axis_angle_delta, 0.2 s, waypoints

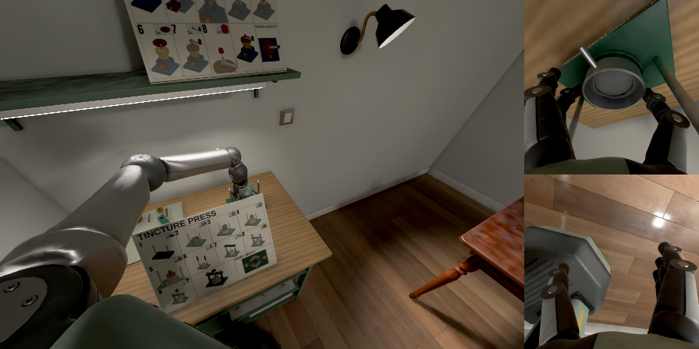R 66 -350 461, 9 -12 -99, -43 -90 7, 126, tips 0 -75 145, 23 74 147, 0 74 147, -23 74 147. L 664 316 908, 26 3 -97, -9 100 1, 83, tips 0 54 145, 23 -78 145, 0 -46 147, -23 -78 145. Base. Head 20 41. Camera 133 30 1583, 71 26 -65, 35 -94 0

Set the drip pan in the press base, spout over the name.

right position: 0.0 0.0 0.0; thumb: 0.0 0.0 0.0; index: 0.0 0.0 0.0; middle: 0.0 0.0 0.0; ring: 0.0 0.0 0.0
left position: 0.1 0.0 -0.2; rotation: -0.96 -0.27 0.00 0.2; gripper: 6.8; thumb: 0.0 -1.5 0.0; index: 0.0 0.0 0.0; middle: 0.0 2.2 -0.3; ring: 0.0 0.0 0.0
base: 0.0 0.0 0.0
